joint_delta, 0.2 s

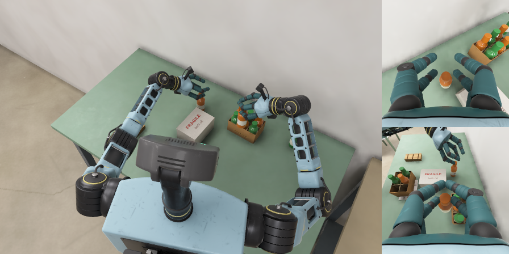R joints 39 33 -17 102 -102 80 -120, 559 -123 247, 36 73 -58, 90 -44 0, 0, tips 19 -6 130, 19 7 131, -19 17 131, -19 -18 131. L joints 56 10 -27 49 -109 58 -143, 713 60 143, 46 -71 -54, -84 -55 0, 31, tips 19 24 131, 19 -23 131, -19 -24 131, -19 24 131. Torso joints 743. Base. Camera -200 -96 1141, 57 13 -81, 20 -98 -2

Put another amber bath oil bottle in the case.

R462478477593487500545500t500502499i500497499m500494498r500506498 L500500500500500499500500t500500500i500500500m500500500r500500500 B500500500
